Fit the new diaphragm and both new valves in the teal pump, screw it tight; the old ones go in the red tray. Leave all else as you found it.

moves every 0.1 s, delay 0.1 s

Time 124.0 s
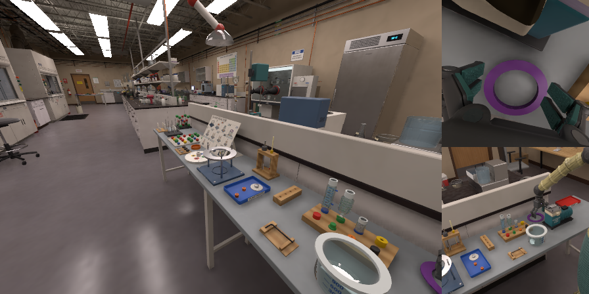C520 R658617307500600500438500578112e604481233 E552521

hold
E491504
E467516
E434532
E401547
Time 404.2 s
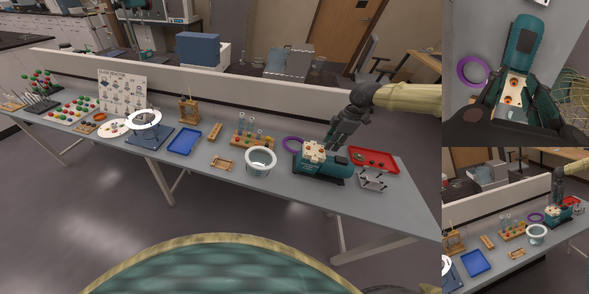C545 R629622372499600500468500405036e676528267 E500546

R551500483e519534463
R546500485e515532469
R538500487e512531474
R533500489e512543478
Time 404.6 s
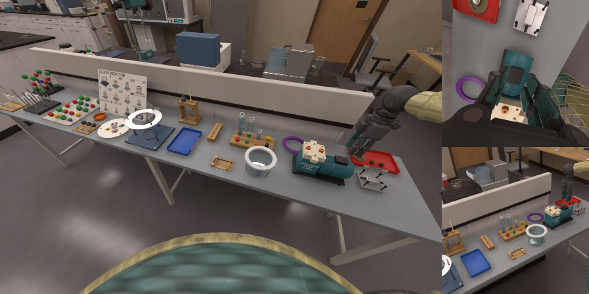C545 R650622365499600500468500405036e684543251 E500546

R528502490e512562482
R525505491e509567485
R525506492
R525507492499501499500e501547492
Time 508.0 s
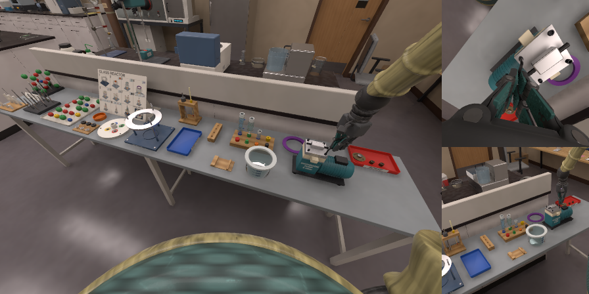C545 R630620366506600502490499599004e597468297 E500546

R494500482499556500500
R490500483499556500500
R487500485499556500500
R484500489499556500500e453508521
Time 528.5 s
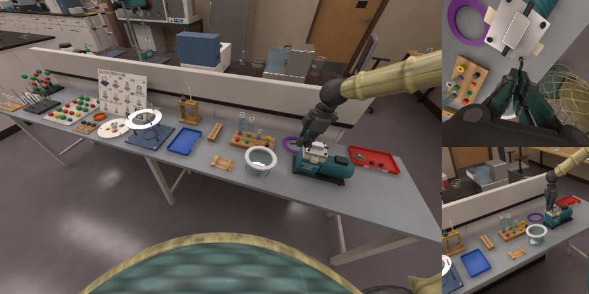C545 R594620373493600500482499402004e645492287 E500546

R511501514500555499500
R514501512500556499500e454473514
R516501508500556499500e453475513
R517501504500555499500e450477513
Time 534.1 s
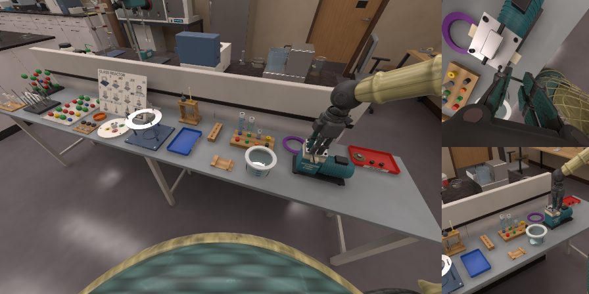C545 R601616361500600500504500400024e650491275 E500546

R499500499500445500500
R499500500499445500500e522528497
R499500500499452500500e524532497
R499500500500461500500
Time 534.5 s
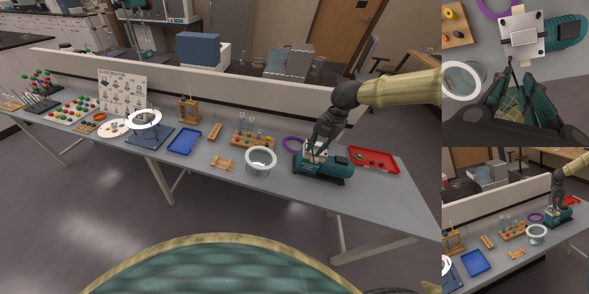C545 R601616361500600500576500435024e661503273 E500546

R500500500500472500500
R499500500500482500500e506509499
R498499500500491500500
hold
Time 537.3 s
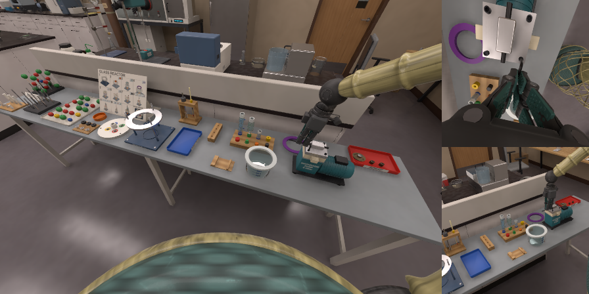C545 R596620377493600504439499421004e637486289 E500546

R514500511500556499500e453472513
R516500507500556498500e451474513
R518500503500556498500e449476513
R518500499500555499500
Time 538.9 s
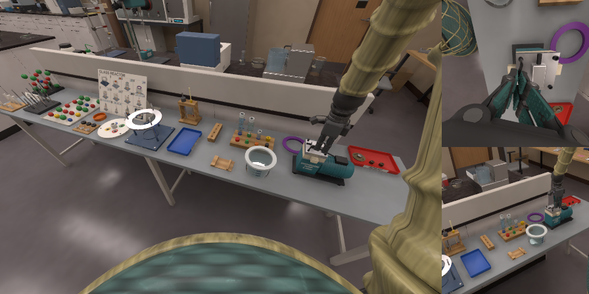C545 R611621364505600496570499572004e563468308 E500546

R482500492499555501500
R481500496499554501500
R481500500499554500500e456518512
R482500504500551500500e468514508
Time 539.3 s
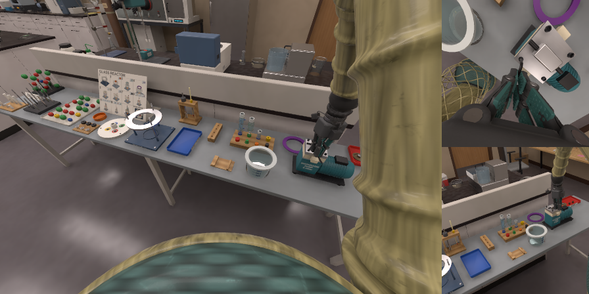C545 R602621361500600493599499486004e537476315 E500546

R484500506501547501500e485506503
R488500506501538501500e501498498
R493500505501526501500e505497497
R496499502501512501500e503498498
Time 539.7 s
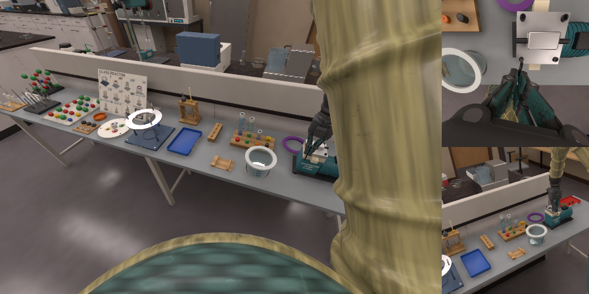C545 R598621363496600494578499438004e532478316 E500546

R499498500500501501500e503497498
R500497499e503497498
R500498499500498500500e502498498
hold
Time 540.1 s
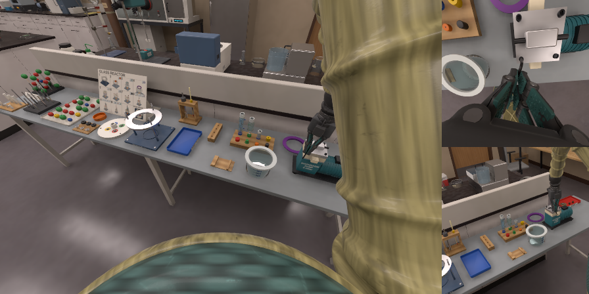C545 R597620364495600495575500434004e533477315 E500546

hold
hold
R500499500500499500500
R500497499500497500500
R502493498500492500500
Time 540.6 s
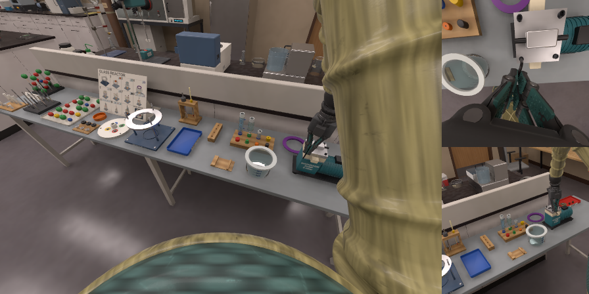C545 R597620364496600495576500435004e533477314 E500546

R504486497500484500500
R507481496500474500500
R512486495500461500500
R517494496500449500500
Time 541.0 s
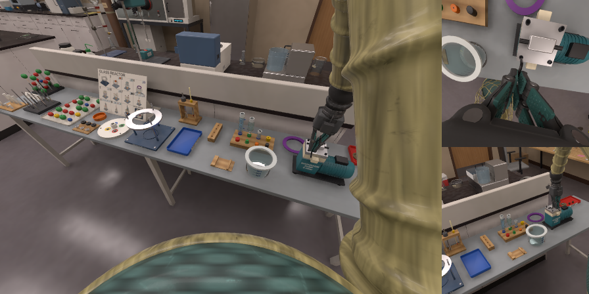C545 R600614362497600494592500462004e536472310 E500546

R520500501499444500500e549485488
R520500506500444500500
R519500511500444500500
R517499514500443500500
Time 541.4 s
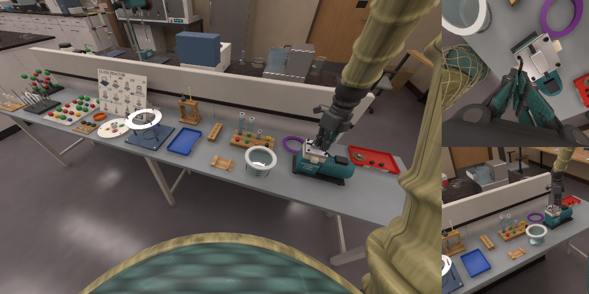C545 R608613363503600494590500543004e556466304 E500546

R514500518500443500500e550497490
R512500521500444500500e552500491
R510500523500444500500
R506499525501444500500
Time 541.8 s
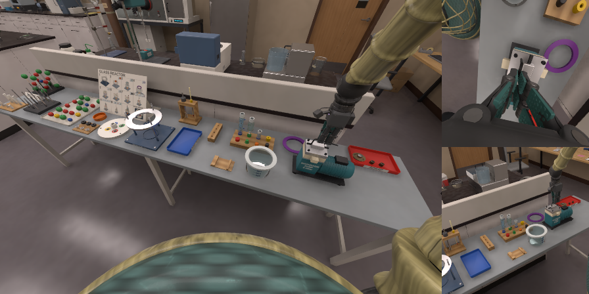C545 R614613372507600497527501596004e577465301 E500546

R501500525501444500500
R498500524500443500500e552512492
R495500523500443500500e554515492
R492500521500444500500e552518492
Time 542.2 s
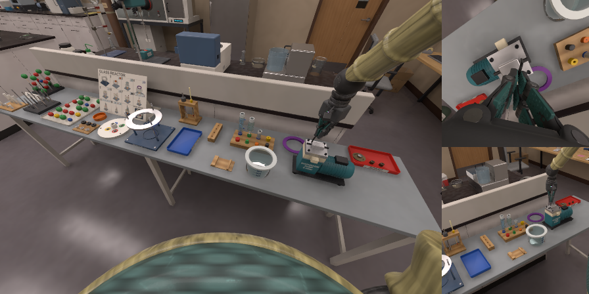C545 R615613382506600503445501584004e599469298 E500546

R489500518501444501500e550521492
R486500514500443501500e549523493
R485499510500444500500e548525493
R485500507500444500500
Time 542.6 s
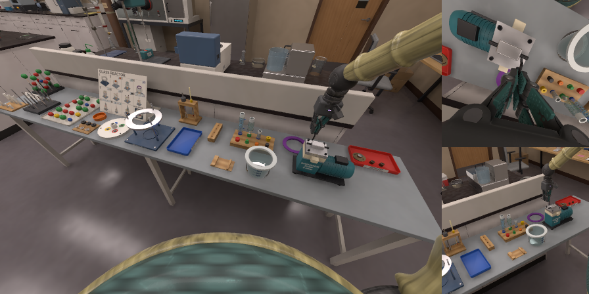C545 R610613390501600506401500514004e620477295 E500546

R485500502500443501500
R486500498500444501500e541530492
R488500494500444501500e539531492
R490500491500443500500e536530492
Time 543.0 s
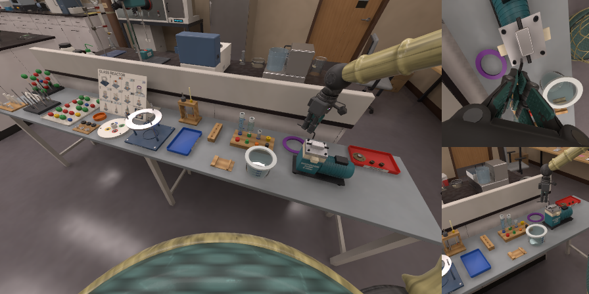C545 R604613390496600505424500435004e639489292 E500546

R493500488500443500500e533530491
R495500485500443500500e529528490
R499500483500443501500e527527490
R502501483499444500500e525526490
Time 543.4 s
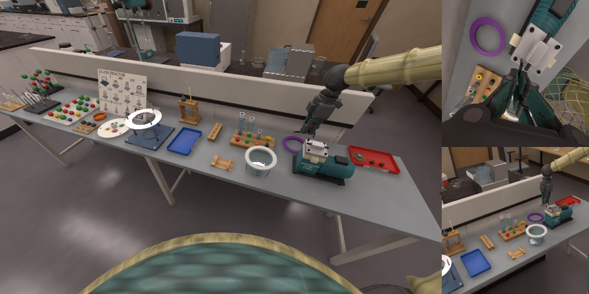C545 R601613385493600500500500400004e653502288 E500546

R506506484499445500500
R509510485500445500500
R511509487500446500500
R513507489500447500500e516522493
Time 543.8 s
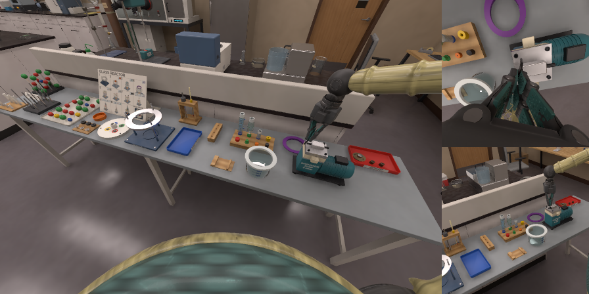C545 R605616378495600495574500432004e663513284 E500546

R512504493499452500500e514520494
R511502496499461500500e509513495
R508500499500473499500e505508497
R504499500500483500500e503505498
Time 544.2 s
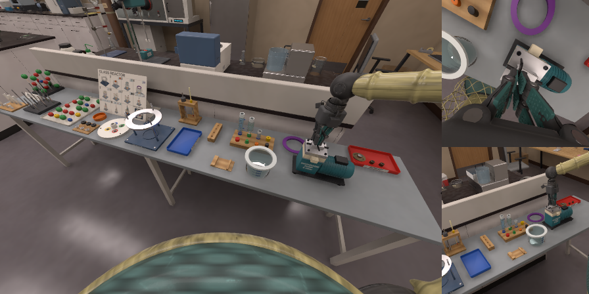C545 R610618375499600493600500491004e668521281 E500546

R502499499500491500500
hold
hold
hold
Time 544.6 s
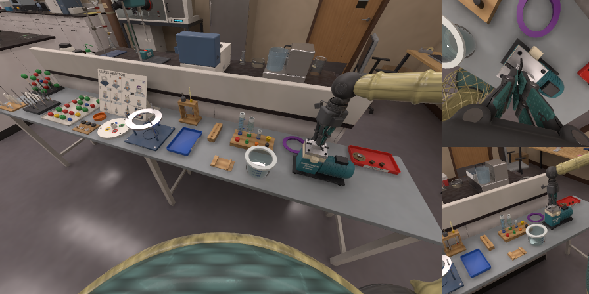C545 R611617375500600493600500502004e669522281 E500546

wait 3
R497499505498498500500
R495498509496496500500
R496499508
R497501503
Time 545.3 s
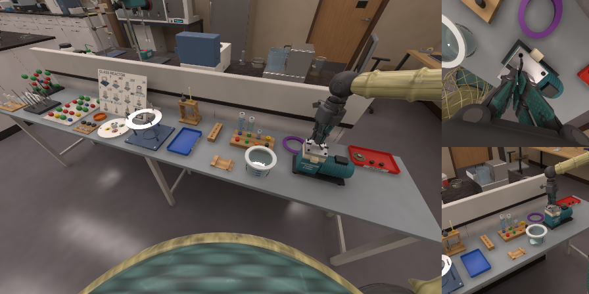C545 R610617377500600490600500505004e667521284 E500546

hold
hold
hold
hold
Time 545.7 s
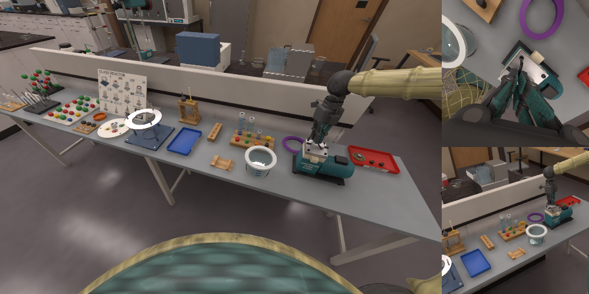C545 R610618378500599489600501506004e666521285 E500546

R499500500500500501500
R499502500500501501500
R499502500500502500500
R499502499500503500500
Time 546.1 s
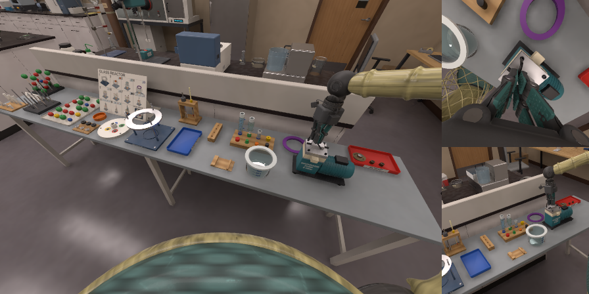C545 R610618378499599489600501505004e666521285 E500546

R498502500500504500500
R498502500499504500500
hold
hold
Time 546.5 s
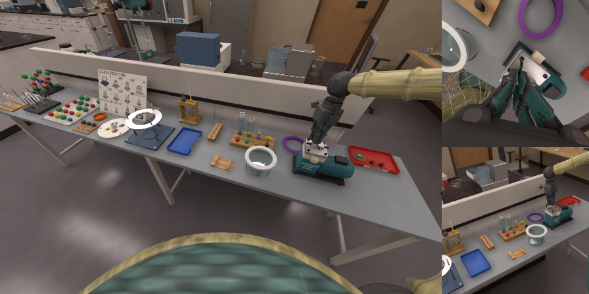C545 R609618378499599490600501500004e666521286 E500546

hold
R499500500500502500500
R498499500500505500500
R496498500500510500500
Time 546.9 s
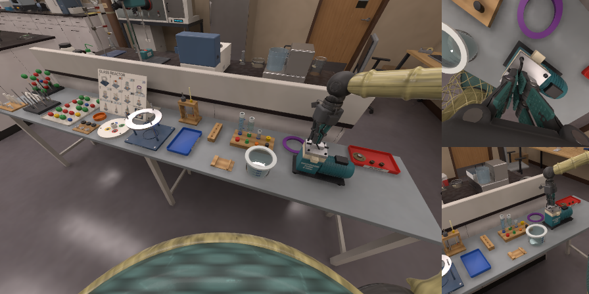C545 R609618378498599490600501497004e666521286 E500546

R495498500500513500500
R496500500500510500500
R497502501500506500500
R498502500500504500500
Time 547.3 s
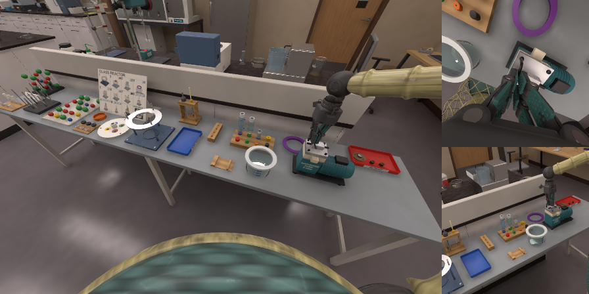C545 R608618378497599490598501482004e665519286 E500546

R498501499500503500500
R498502499499503500500
R498502500499504500500
Re502503501
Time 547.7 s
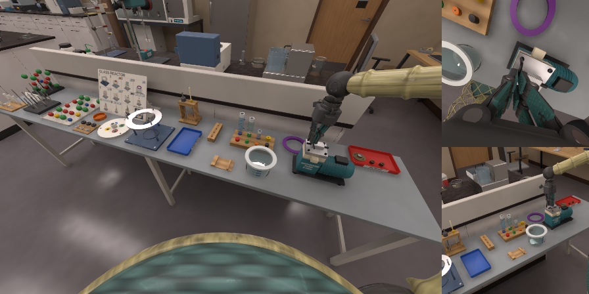C545 R607618378496599490597501477004e665519286 E500546

hold
hold
hold
R499500500499502500500
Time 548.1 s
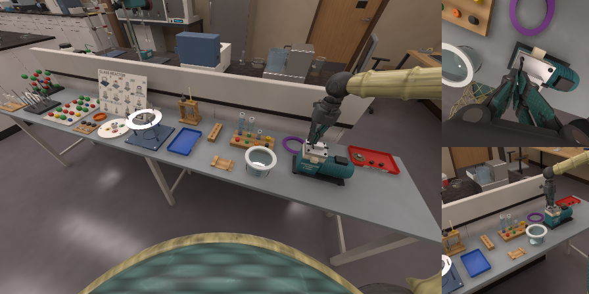C545 R607619379496599490597501475004e665520286 E500546

R498498501499504500500
R497498501500509500500
R495499501500513500500
R496500501500510500500
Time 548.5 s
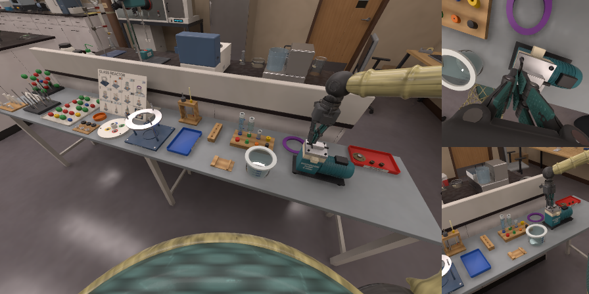C545 R606618379495599490594501466004e664519286 E500546

R498501501500506500500
R498502500500504500500
R498501499500503500500
R498502499500504500500
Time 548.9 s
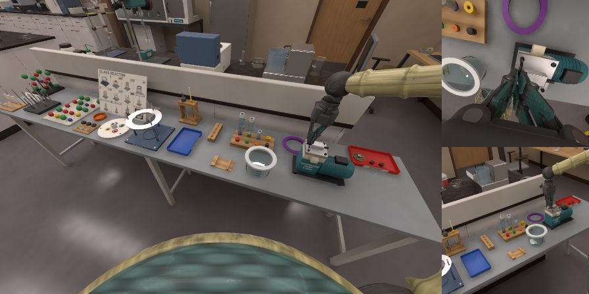C545 R605619379494599491590501456004e663517287 E500546

R499502500500504500500
R499502500
R500502500499501500500
hold
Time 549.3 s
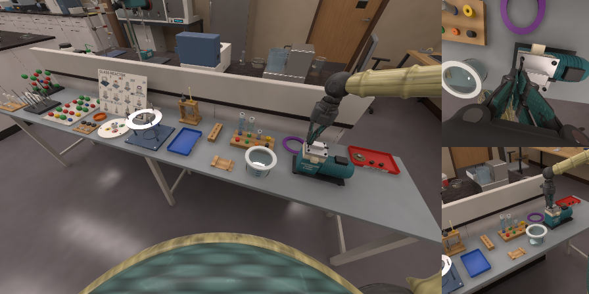C545 R605619379494599492588501453004e664517287 E500546

hold
R499500500499502500500
R498498501499504501500
R497498502500509500500
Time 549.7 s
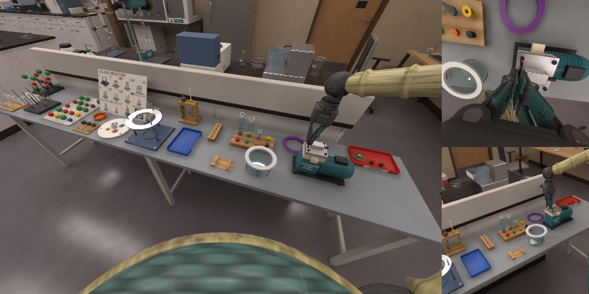C545 R604619379494599491587501451004e663517287 E500546

R496499502500512500500
R496500502500510500500
R497501502500506500500e500501501
R498501500500504500500
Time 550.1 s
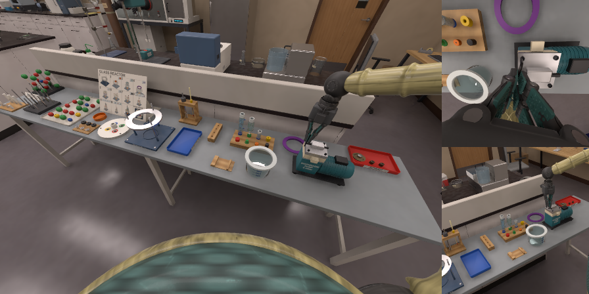C545 R603618380492599492579501438004e662515288 E500546

R498501499500503500500
R498502500500504500500
R499502501500504500500
hold
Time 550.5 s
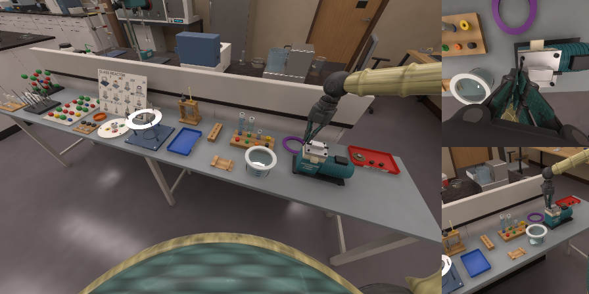C545 R603619381492599493575501434004e662515288 E500546

R500502500500501501500
hold
hold
R499500501499501500500
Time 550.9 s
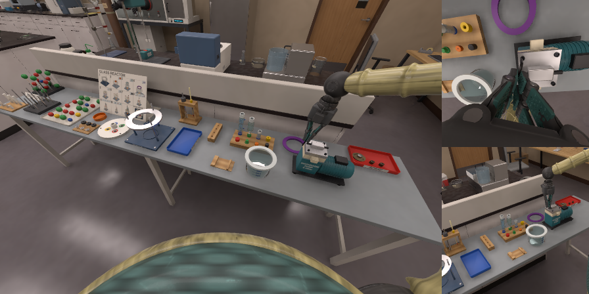C545 R603618381492599493574502433004e662515288 E500546

R498499501499504500500
R497498502500509500500
R497499503500513500500
R498500502500510500500
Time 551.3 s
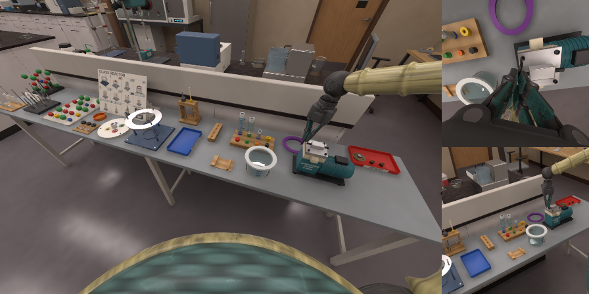C545 R602618381491599493567501426004e661514288 E500546

R498501502500506500500
R498501501500504500500
R498501500500503500500
R498502500500503500500
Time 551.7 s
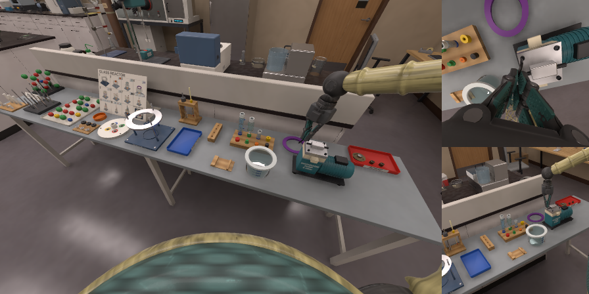C545 R601618382491599494560501420004e660512289 E500546

R499502501500504500500
hold
hold
R499500500500502501500
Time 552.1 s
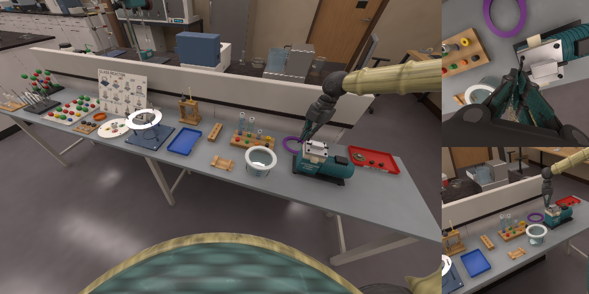C545 R601618382491599495556501417004e659512289 E500546

R499499501500504501500
R498498503500509500500e499499501
R497499504500513500500
R497500503500511500500
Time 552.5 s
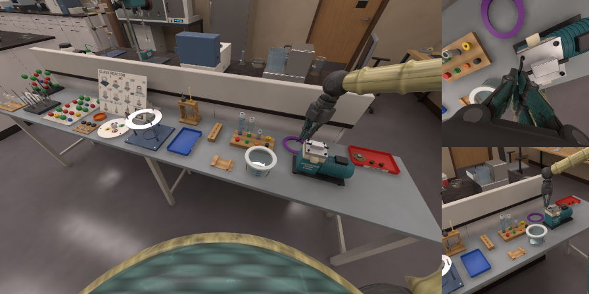C545 R600618383490599496548501412004e659512289 E500546

R499501501500506500500
R499501500500503500500
R498501500500503500500
R498502501500504500500
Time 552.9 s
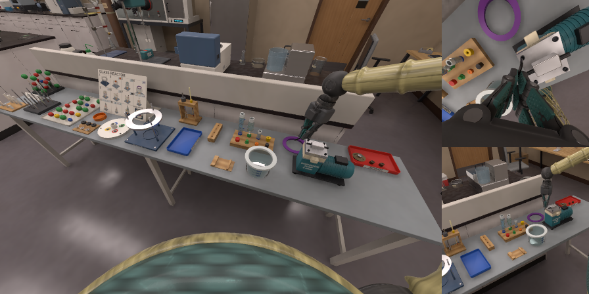C545 R600619384489599497540501408004e658510290 E500546

R499502501500504500500
R499502501
hold
hold
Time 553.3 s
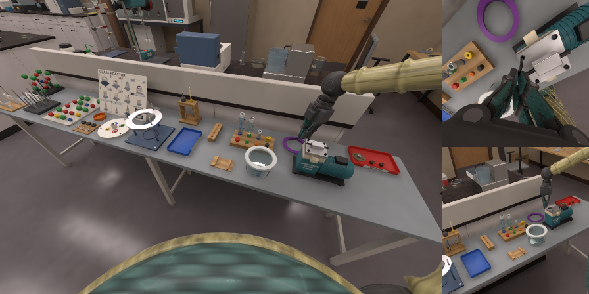C545 R600619384490599497535501406004e657509290 E500546

R500500501500502501500
R499498501500505501500
R499498503500509500500
R498499504500512500500
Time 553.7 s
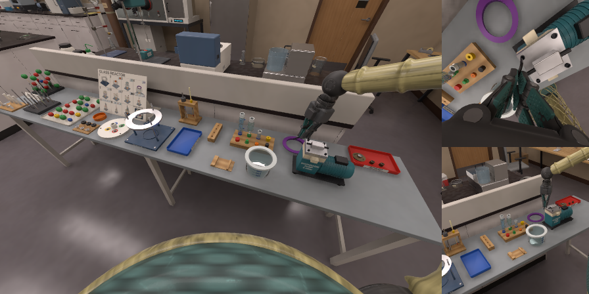C545 R600618385489599498528501404004e656508290 E500546

R498500503500510500500
R499501501500506500500
R499501500500504500500
R498501501500503500500
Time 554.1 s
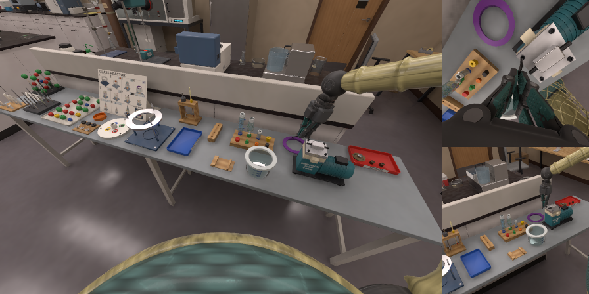C545 R599619386489599499517501401004e655507291 E500546

R498502501500504500500
R499502501500504500500
R500502501500503500500
hold
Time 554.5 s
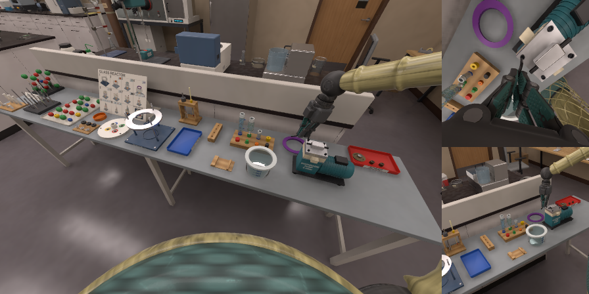C545 R599619386490599500512501401004e654506291 E500546

hold
hold
R500498499500497501500
R500495498500494501500e506506496
R501494496500487500500e508508496
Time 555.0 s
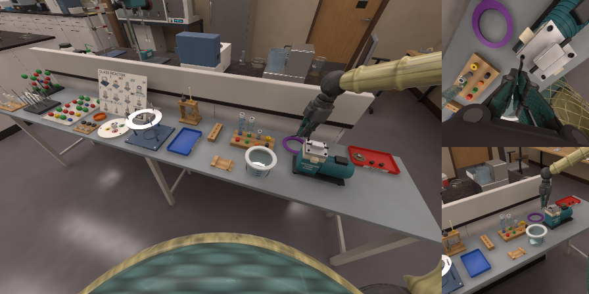C545 R599618386489599500513501401004e654506291 E500546

R502496492500478500500e510511495
R507499484500466500500e517516489
R514500478500457500500e522520484
R514500482500460500500e517518488
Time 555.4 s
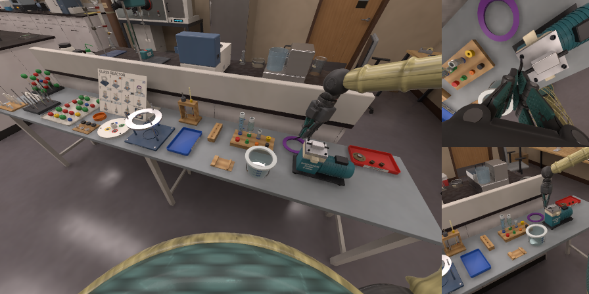C545 R601617382490599496544501410004e660511287 E500546

R509501490499468500500e510513495
R503501496499478499500e505508499
R501499498500487499500e502504500
R501500498500494500500
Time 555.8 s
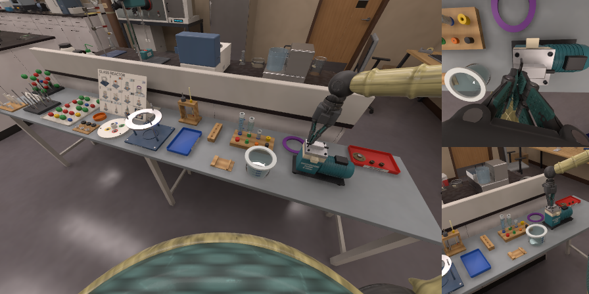C545 R606617377493599492583501444004e665517284 E500546

hold
hold
hold
hold
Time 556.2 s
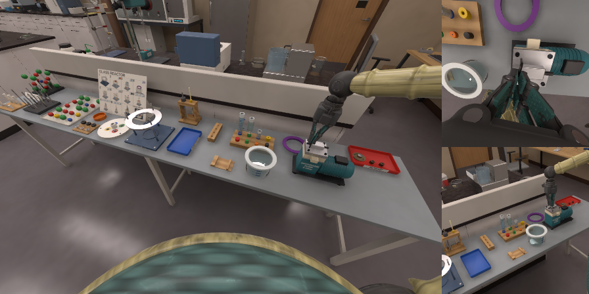C545 R606617377493599491584501446004e665517284 E500546

R499499499
hold
hold
R497500504500498500500
